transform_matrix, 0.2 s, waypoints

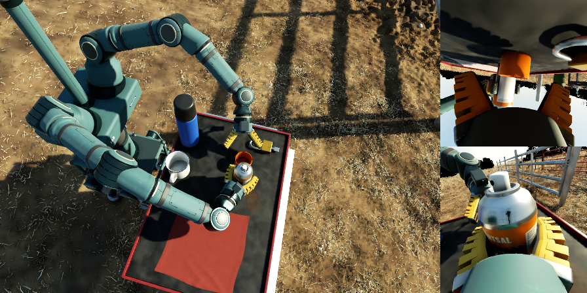R 752 -170 80, 26 95 -15, 96 -26 0, 61. L 729 -59 60, 23 -79 -57, 96 29 -1, 87. Camera 738 -527 936, -10 46 -88, 97 25 2
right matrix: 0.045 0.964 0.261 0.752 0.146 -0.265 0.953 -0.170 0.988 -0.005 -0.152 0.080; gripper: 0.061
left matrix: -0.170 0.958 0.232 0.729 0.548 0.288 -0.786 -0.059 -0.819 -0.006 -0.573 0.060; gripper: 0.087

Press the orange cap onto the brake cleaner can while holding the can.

right matrix: 0.042 0.964 0.261 0.753 0.149 -0.264 0.953 -0.170 0.988 -0.001 -0.155 0.080; gripper: 0.052
left matrix: -0.146 0.969 0.198 0.740 0.554 0.246 -0.795 -0.082 -0.819 -0.006 -0.573 0.045
